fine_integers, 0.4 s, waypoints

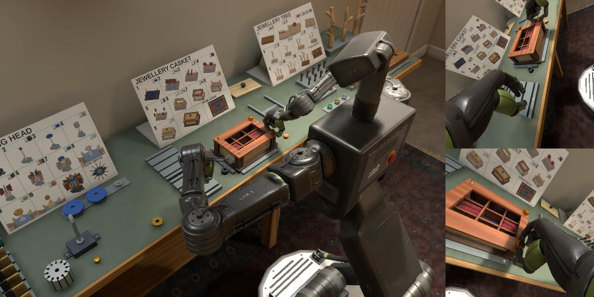R 415 -94 80, 4 9 -99, 99 -13 3, 7, tips 15 30 106, 19 62 108, 7 43 71, -10 40 62, -21 40 56. L 371 278 125, -1 -1 -100, -64 77 0, 13, tips 15 -33 124, 23 -61 125, 6 -61 126, -9 -40 66, -21 -39 59. Base. Camera -391 886 1125, 56 -50 -67, -67 -74 -1
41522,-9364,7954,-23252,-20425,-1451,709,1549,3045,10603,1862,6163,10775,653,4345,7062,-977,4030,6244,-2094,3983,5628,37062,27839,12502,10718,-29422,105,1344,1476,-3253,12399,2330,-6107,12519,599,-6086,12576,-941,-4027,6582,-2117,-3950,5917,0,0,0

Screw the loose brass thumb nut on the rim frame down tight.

41454,-9409,7860,-24614,-18612,-1386,0,1875,4594,9872,2099,4463,9854,653,4349,6646,-975,4031,5855,-2094,3983,5428,37046,27841,12489,10721,-29421,96,1341,1467,-3202,12418,2384,-6161,12573,596,-6071,12571,-942,-4028,6591,-2099,-3950,5924,-8,-4,-1
